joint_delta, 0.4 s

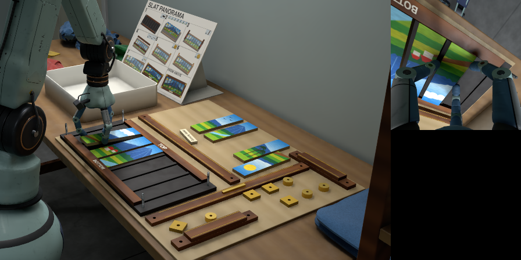R joints -34 7 131 -9 37 -50, 250 187 850, -7 -3 -100, -1 100 -3, 62, tips 0 -43 147, 32 19 146, -31 19 146. Torso joints 177. Base. Camera -339 -1172 1561, 51 75 -43, 83 -56 2

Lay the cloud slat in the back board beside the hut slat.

R502508499498491500485t500509498i499495499m501494499
